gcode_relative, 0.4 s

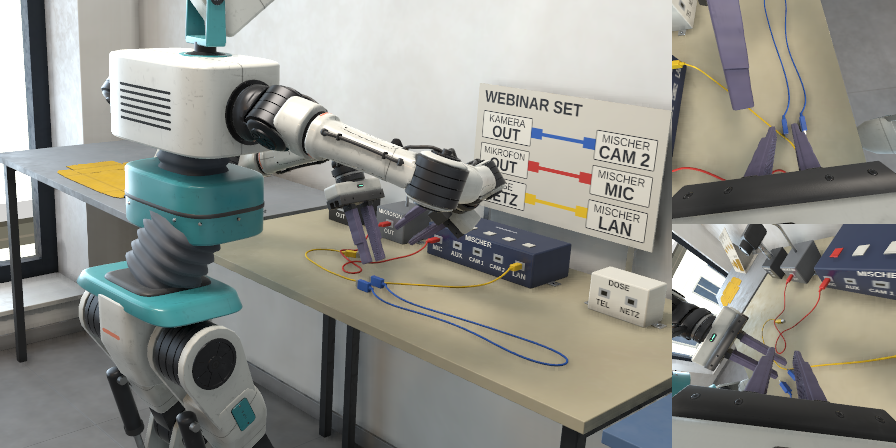R 430 -226 123, 10 80 -60, 41 -58 -70, 34. L 382 -171 63, -2 -47 -88, -100 3 1, 29. Base. Camera -942 -1387 641, 68 68 -27, 72 -70 4

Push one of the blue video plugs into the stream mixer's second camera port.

T2 G91 G1 X-1.2 Y-0.2 Z-6.3 A-0.1 B-0.3 C0.0 S28.8
